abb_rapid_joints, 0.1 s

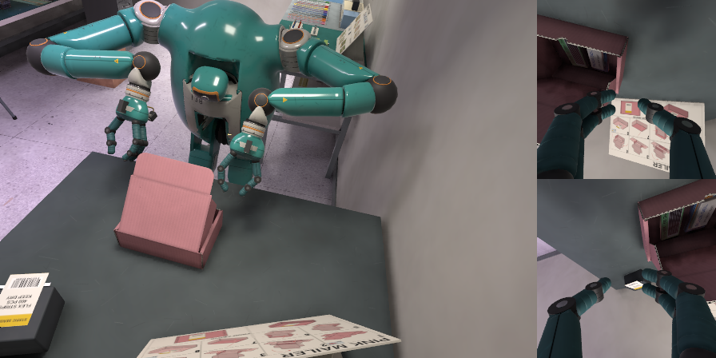R joints 72 53 -59 134 45 -105 12, 444 -147 999, 62 -11 -78, 26 96 7, 42, tips 0 -30 146, 12 29 146, -12 29 146. L joints 78 71 -74 135 46 -72 8, 453 169 970, 61 -10 -78, -6 98 -18, 30, tips 0 24 145, 12 -23 146, -12 -23 146. Torso joints 486. Base. Camera 1017 300 1558, -73 -6 -68, -19 97 12
T_ROB_R: MoveAbsJ [72.5,52.5,-58.9,133.8,45.5,-104.9,12.0], vmax, fine, tool0;
T_ROB_R: g_MoveTo 42.4;
T_ROB_R: Set_thumb [0.0,-30.2,145.8];
T_ROB_R: Set_index [11.5,29.2,146.5];
T_ROB_R: Set_middle [-11.5,29.3,146.4];
T_ROB_L: MoveAbsJ [77.8,70.8,-74.3,135.3,46.2,-71.9,7.7], vmax, fine, tool0;
T_ROB_L: g_MoveTo 29.7;
T_ROB_L: Set_thumb [0.0,24.2,145.2];
T_ROB_L: Set_index [11.5,-22.7,146.4];
T_ROB_L: Set_middle [-11.5,-22.7,146.1];
Set_torso [485.6];
Set_base [0.0,0.0,0.0];

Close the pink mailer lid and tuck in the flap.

T_ROB_R: MoveAbsJ [81.9,57.6,-59.2,127.1,64.1,-103.5,26.4], vmax, fine, tool0;
T_ROB_R: g_MoveTo 42.1;
T_ROB_R: Set_thumb [0.0,-30.2,145.9];
T_ROB_R: Set_index [11.5,28.5,146.7];
T_ROB_R: Set_middle [-11.5,28.7,146.7];
T_ROB_L: MoveAbsJ [73.8,78.4,-70.4,130.5,62.1,-57.3,6.3], vmax, fine, tool0;
T_ROB_L: Set_thumb [0.0,24.6,145.4];
T_ROB_L: Set_middle [-11.5,-22.8,146.1];
